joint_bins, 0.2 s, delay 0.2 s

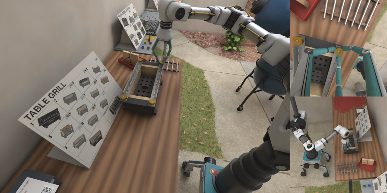R joints 108 56 -91 101 99 -98 -129, 602 -327 994, 0 0 -100, -99 10 0, 22, tips 0 -18 199, 16 8 199, -15 9 199. Torso joints 292. Base. Camera 447 443 1462, 22 -68 -70, -94 -34 3

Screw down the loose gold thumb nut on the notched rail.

134 128 123 129 130 130 212 26 128 130 127 126 126 126 132 127 126 125 128 128 128
